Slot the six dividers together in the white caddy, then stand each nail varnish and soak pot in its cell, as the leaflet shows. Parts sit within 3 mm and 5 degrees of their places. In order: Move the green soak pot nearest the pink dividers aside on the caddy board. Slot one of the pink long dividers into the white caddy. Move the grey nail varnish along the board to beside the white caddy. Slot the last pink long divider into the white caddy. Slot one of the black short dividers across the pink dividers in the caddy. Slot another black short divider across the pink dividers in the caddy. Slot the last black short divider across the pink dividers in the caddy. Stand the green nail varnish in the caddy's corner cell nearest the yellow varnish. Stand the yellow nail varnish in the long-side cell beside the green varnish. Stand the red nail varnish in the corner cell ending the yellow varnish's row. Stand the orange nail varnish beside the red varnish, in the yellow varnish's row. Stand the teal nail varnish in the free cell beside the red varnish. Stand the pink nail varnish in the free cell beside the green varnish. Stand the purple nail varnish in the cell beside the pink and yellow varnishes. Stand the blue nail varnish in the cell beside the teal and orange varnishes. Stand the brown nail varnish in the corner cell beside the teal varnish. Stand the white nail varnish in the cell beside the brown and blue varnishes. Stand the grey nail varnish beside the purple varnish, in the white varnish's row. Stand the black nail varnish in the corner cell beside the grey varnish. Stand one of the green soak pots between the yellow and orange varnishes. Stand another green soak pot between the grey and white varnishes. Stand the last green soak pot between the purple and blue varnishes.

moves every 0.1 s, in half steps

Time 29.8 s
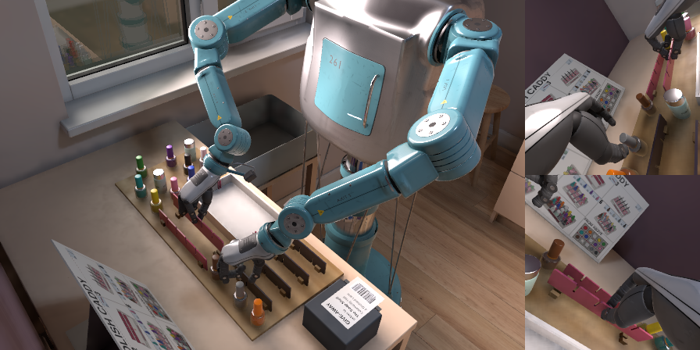C540 R463712463493600496416491447000t515538625i517551625m506543570e470630539 L491703410495600500600505508024t515480624i515426626m506456574e577616410

R500498500
R500480500i502491497m501500497
R500458502e486470505
R506438506t502511497m500500497e480456509
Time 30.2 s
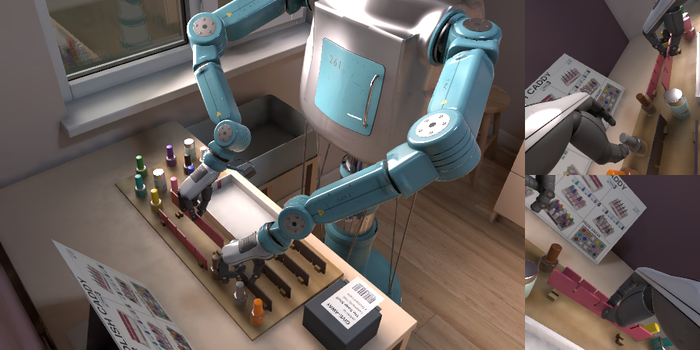C540 R463709463492600496416491447000t515538625i517551626m506543567e468627540 L491704410495600500600505508024t515480624i515426626m506456574e577616410

R517430513502500498500
R544448534502502496500m500500497
R567476555504502494500e487488525
R577496563504502492500e491500522
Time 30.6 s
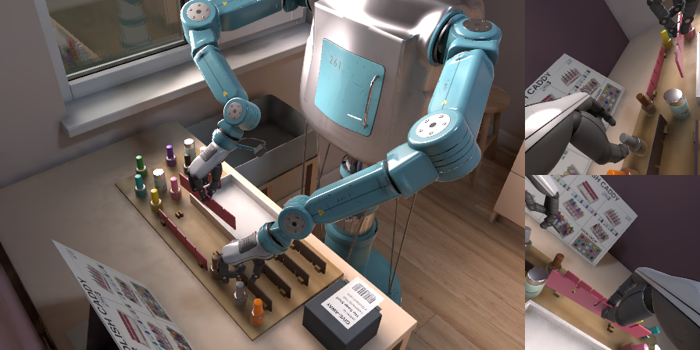C540 R471697469495600497415494447000t515539625i518551626m507543564e465621544 L491703410495600500600505508024t515480624i515426626m506456574e577616410

R569504557504502492500m500502499e497508514
R546526538e502520506
R521546517502502498500e508528498
R506554506e512532493
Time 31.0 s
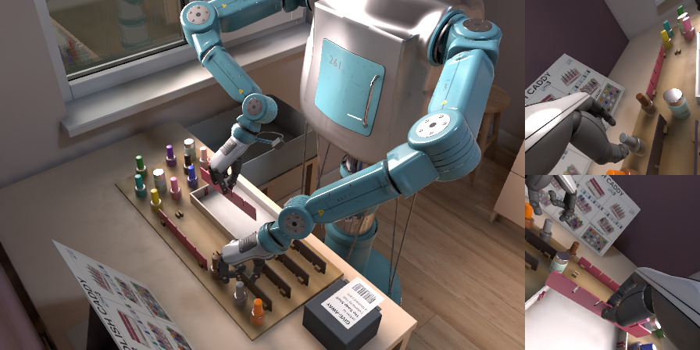C540 R481702478498600498414498448000t515539625i518551626m507545563e465624546 L491703410495600500600505508024t515480624i515426626m506456574e577616410

R502548502e510528496
R502530500
hold
Rt503511497
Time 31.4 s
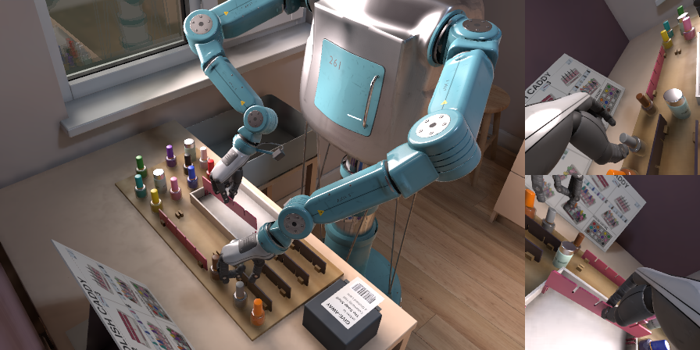C540 R482709478498600499414498449000t515539625i518551626m507545563e466628545 L491703410495600500600505508024t515480624i515426626m506456574e577616410

hold
hold
R502502500498506504500
R504506500496510508500
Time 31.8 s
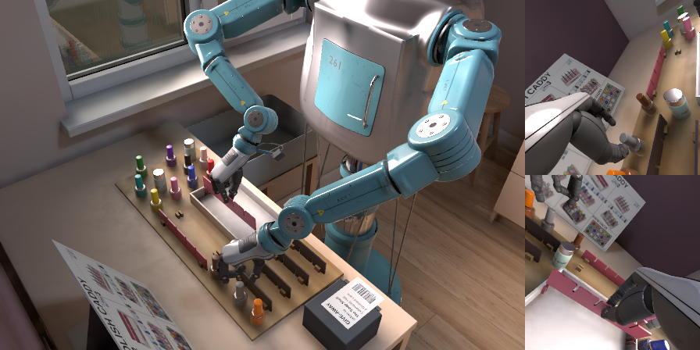C540 R482709478497600498414497450000t516539625i518552626m507545563e467629545 L491703410495600500600505508024t515480624i515426626m506456574e577616410

R506510500
R502510500
R500510500
R498508502
